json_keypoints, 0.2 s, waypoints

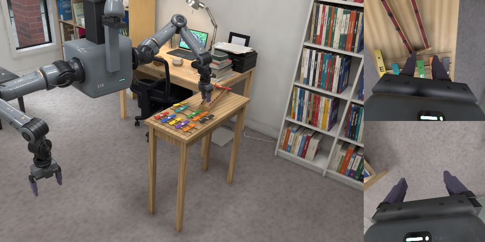R 333 -507 854, 0 0 -100, 0 100 0, 94. L 230 624 900, 1 21 -98, 98 -17 -3, 40. Base. Camera 1459 -890 1808, -60 63 -49, 70 71 6
{"right": {"points": [332.7, -506.5, 974.4, 332.6, -563.6, 854.5, 332.6, -449.6, 854.4]}, "left": {"points": [229.4, 598.9, 1017.2, 259.8, 618.4, 898.9, 200.4, 628.7, 900.7]}, "base": [0.0, 0.0, 0.000]}

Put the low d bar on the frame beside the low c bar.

{"right": {"points": [332.9, -506.6, 974.5, 332.8, -563.6, 854.5, 332.9, -449.6, 854.5]}, "left": {"points": [254.4, 551.9, 1015.4, 283.2, 571.7, 896.7, 222.9, 572.3, 897.4]}, "base": [-0.1, 0.0, 0.000]}
